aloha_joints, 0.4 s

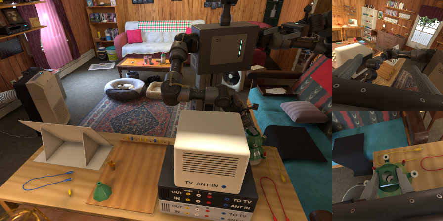R joints 66 25 -82 104 -49 -17 -103, 506 14 950, 16 63 -76, 97 -26 0, 40. L joints 78 54 -35 138 -41 15 -65, 382 99 1391, 12 -98 -14, -99 -12 0, 110. Torso joints 815. Camera 1217 -547 1600, -83 13 -54, 17 98 -3
[1.364, 0.950, -0.608, 2.407, -0.707, 0.255, -1.131, 1.00, 1.158, 0.442, -1.435, 1.808, -0.858, -0.298, -1.793, 0.36, 0.815]

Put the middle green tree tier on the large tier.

[1.363, 0.950, -0.607, 2.408, -0.707, 0.255, -1.131, 1.00, 1.140, 0.433, -1.441, 1.789, -0.839, -0.305, -1.817, 0.25, 0.816]
